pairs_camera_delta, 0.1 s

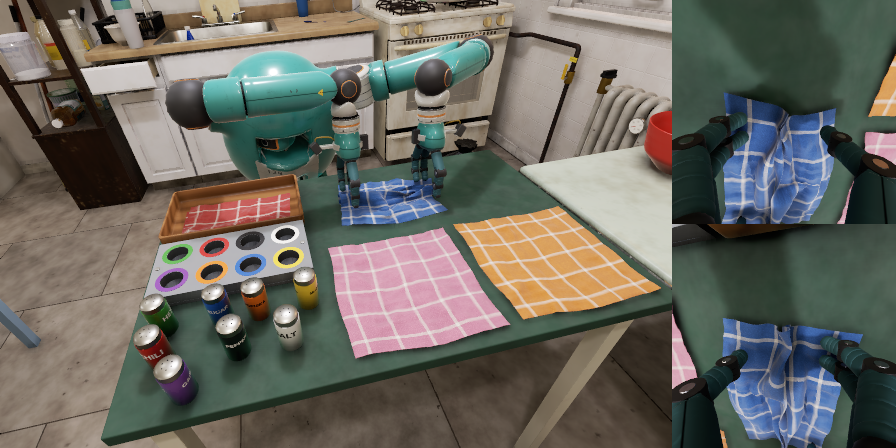R 35 -75 821, 8 87 48, -16 -47 87, 80, tips 0 -49 146, 12 48 147, -12 48 147. L 221 -99 829, 9 87 49, 17 47 -87, 80, tips 0 49 145, 12 -48 147, -12 -48 147. Base. Camera 480, -6 -79 -61

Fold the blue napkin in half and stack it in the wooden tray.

R: position x=+2 y=-1 z=-1 rotation rx=-2.4 ry=+0.6 rz=-0.5 grip=-1 thumb thumb_x=+0 thumb_y=+0 thumb_z=+0 index index_x=+0 index_y=+1 index_z=+0 middle middle_x=+0 middle_y=+0 middle_z=+0 | L: position x=+2 y=+0 z=-1 rotation rx=-3.5 ry=+0.6 rz=-0.4 grip=+1 thumb thumb_x=+0 thumb_y=+1 thumb_z=+0 index index_x=+0 index_y=+0 index_z=+0 middle middle_x=+0 middle_y=+0 middle_z=+0 | base forward=+0 left=+0 turn_left=+0.0
